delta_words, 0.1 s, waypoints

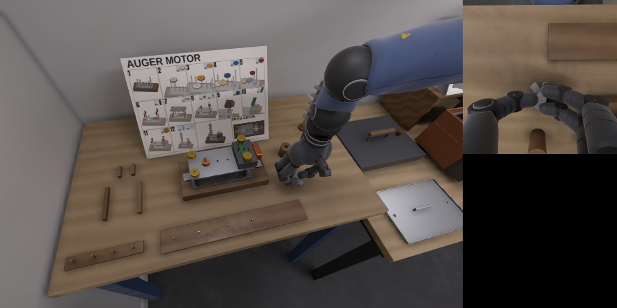R 220 568 342, 0 100 0, -98 0 -17, 2, tips 0 -14 158, 15 11 160, -15 9 159. Base. Camera 588, 3 80 60, 100 -4 0

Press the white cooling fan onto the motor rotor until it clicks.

R left 29 up 53 away 2 close 2t500503498i500497498m500499500 B500500500
